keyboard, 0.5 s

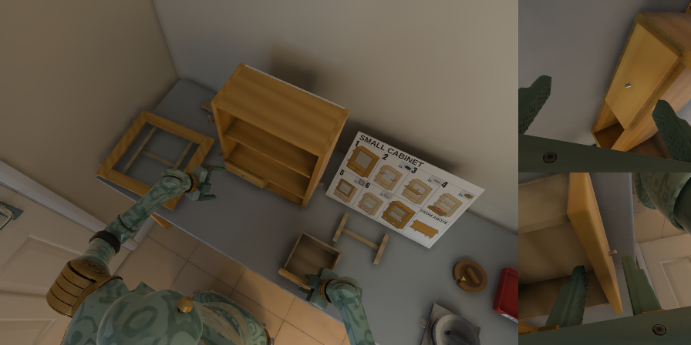R 148 1109 103, -41 89 21, -48 -1 -88, 36. L -160 1080 453, 58 76 31, 37 -58 73, 103. Base. Camera 1181, -1 91 42, 100 1 0

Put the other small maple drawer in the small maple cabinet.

R> a4 f10 w3 L> a132 r17 s21 i21 q12 l2
